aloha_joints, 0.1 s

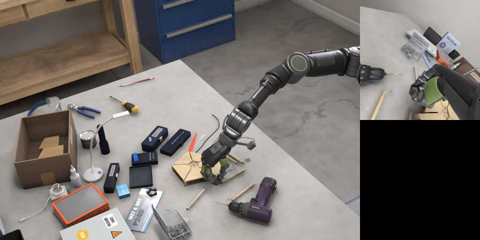R joints 103 16 50 46 -75 -41 40, 711 -104 73, 1 7 -100, 99 -12 0, 24, tips 16 28 113, 26 66 113, 6 71 115, -12 46 61, -26 44 56. Torso joints 670. Camera 1323 1072 1281, -32 -75 -58, -89 46 -10
[1.799, 0.274, 0.877, 0.798, -1.314, -0.724, 0.706, 0.29, 0.016, 0.028, 0.113, 0.026, 0.066, 0.113, 0.006, 0.071, 0.115, -0.012, 0.046, 0.061, -0.026, 0.044, 0.056, 0.670]

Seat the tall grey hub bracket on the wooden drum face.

[1.835, 0.327, 0.823, 0.792, -1.316, -0.762, 0.788, 0.11, 0.016, 0.033, 0.112, 0.026, 0.066, 0.113, 0.006, 0.067, 0.114, -0.012, 0.046, 0.061, -0.026, 0.044, 0.056, 0.669]
